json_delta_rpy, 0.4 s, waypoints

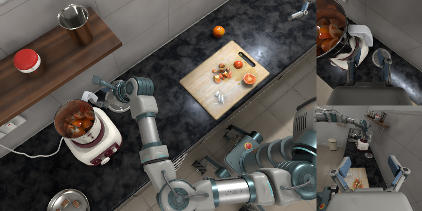R 406 -177 426, 34 94 -7, 90 -30 32, 96. L 651 445 264, 61 35 -71, 50 -86 0, 47. Camera 254 533 1086, 26 -23 -94, -70 -71 -2

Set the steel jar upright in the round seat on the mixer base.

{"right": {"position": {"x": -0.2, "y": 0.6, "z": 0.2}, "rotation": {"roll": 0.0, "pitch": -0.1, "yaw": 0.0}}, "left": {"position": {"x": -40.0, "y": -23.6, "z": 8.2}, "rotation": {"roll": 0.3, "pitch": 1.0, "yaw": 0.1}}}
